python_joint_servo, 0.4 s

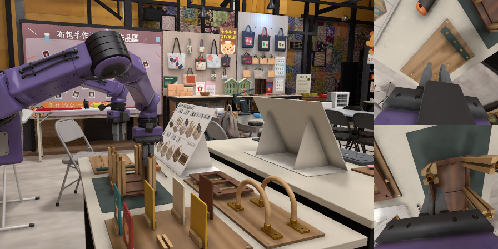R joints 118 24 53 96 -43 -77 -4, 507 -96 89, 0 0 -100, -99 10 0, 7. L joints 122 52 53 104 -47 -90 9, 503 254 118, 0 0 -100, -88 -48 0, 22. Torso joints 683. Base. Camera 143 -1082 363, 46 88 -14, 89 -46 0
right.servo_j([2.062, 0.427, 0.933, 1.679, -0.750, -1.352, -0.076])
right.gripper.move(0.007)
left.servo_j([2.138, 0.905, 0.921, 1.817, -0.818, -1.564, 0.156])
left.gripper.move(0.022)
torso.move(0.683)
base.move(0.000, 0.000, 0.000)

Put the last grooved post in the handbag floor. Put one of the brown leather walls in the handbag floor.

right.servo_j([2.042, 0.419, 0.921, 1.677, -0.774, -1.323, -0.080])
right.gripper.move(0.030)
